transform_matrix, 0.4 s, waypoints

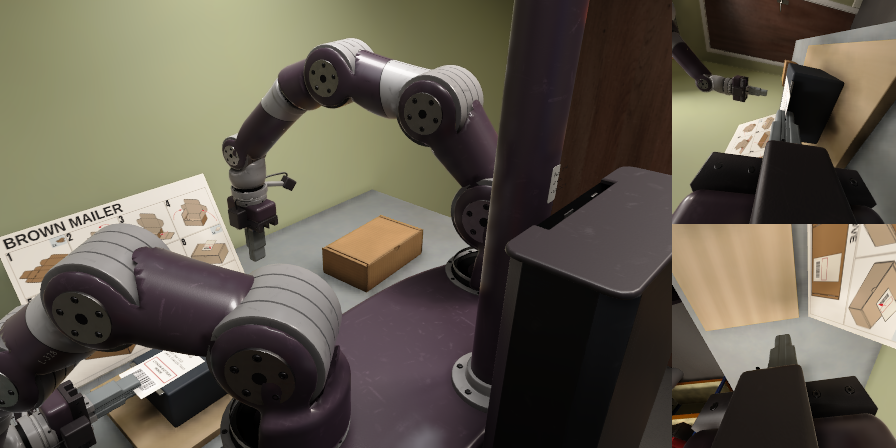R 534 -99 152, 1 -2 -100, 100 8 1, 0. L 427 231 91, 5 -100 -3, -1 3 -100, 0. Base. Camera -249 401 682, 65 -60 -46, -69 -73 -3
right matrix: -0.080 0.997 0.008 0.534 0.997 0.080 -0.019 -0.099 -0.020 0.006 -1.000 0.152; gripper: 0.000
left matrix: -0.999 -0.006 0.045 0.427 -0.045 0.028 -0.999 0.231 0.004 -1.000 -0.028 0.091; gripper: 0.000
base: 0.000 0.000 0.000

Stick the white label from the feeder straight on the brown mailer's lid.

right gripper: 0.001
left matrix: -0.999 -0.011 0.039 0.427 -0.039 0.031 -0.999 0.242 0.010 -0.999 -0.031 0.146
